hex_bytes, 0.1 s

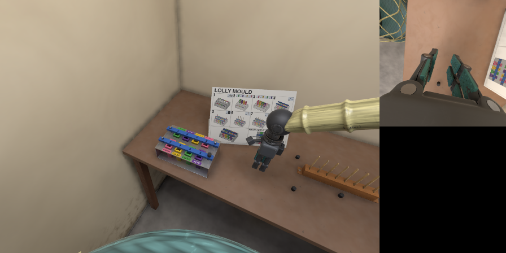R 291 637 428, -1 100 1, 44 0 90, 33. Base. Camera 779, 0 71 71, 100 0 0

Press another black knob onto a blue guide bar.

6DF833851800800800B59800800800
